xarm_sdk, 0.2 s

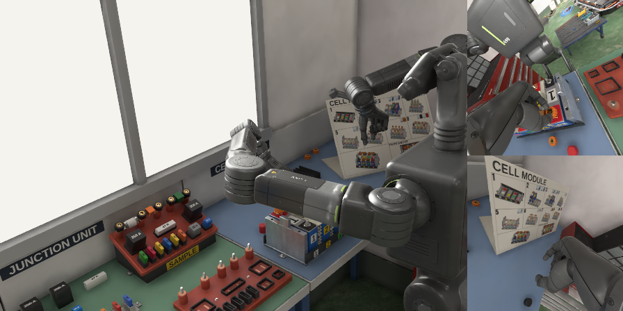R 408 -331 1053, 0 0 -100, 5 -100 0, 21, tips 15 22 124, 15 72 126, 6 44 74, -10 41 66, -22 39 59. L 444 88 987, 0 -1 -100, 97 24 0, 1, tips 15 -35 124, 16 -59 126, 7 -44 74, -10 -40 66, -22 -39 59. Base. Camera -412 1020 1724, 68 -61 -41, -69 -72 -8
right.set_servo_cartesian([408.2, -330.9, 1053.2, -179.7, 0.1, 2.7])
right.set_gripper_position(183)
right.move_thumb(14.9, 22.2, 124.3)
right.move_index(15.1, 71.9, 125.6)
right.move_middle(6.2, 43.8, 74.4)
right.move_ring(-9.9, 40.5, 66.1)
right.move_little(-21.7, 39.1, 59.3)
left.set_servo_cartesian([444.2, 88.0, 987.1, -179.9, 0.6, 103.8])
left.set_gripper_position(13)
left.move_thumb(14.5, -34.7, 124.4)
left.move_index(15.6, -59.0, 125.6)
left.move_middle(6.5, -43.5, 73.9)
left.move_ring(-10.1, -40.4, 66.3)
left.move_little(-21.6, -38.7, 59.4)
base.move(0.0, 0.0, 0.0)

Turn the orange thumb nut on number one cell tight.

right.set_servo_cartesian([408.5, -330.5, 1053.2, -179.7, 0.1, 2.7])
right.set_gripper_position(182)
right.move_thumb(14.8, 21.9, 124.3)
right.move_index(14.6, 72.3, 125.7)
right.move_middle(6.1, 43.8, 73.8)
right.move_ring(-9.9, 40.7, 66.2)
right.move_little(-21.5, 39.1, 59.2)
left.set_servo_cartesian([443.8, 89.7, 983.2, -179.9, 0.0, 73.8])
left.set_gripper_position(11)
left.move_thumb(14.8, -35.1, 124.4)
left.move_index(15.6, -58.3, 125.6)
left.move_middle(6.5, -43.4, 73.9)
left.move_ring(-10.1, -40.5, 66.4)
left.move_little(-21.1, -38.8, 58.8)
base.move(-0.1, 0.1, 0.0)
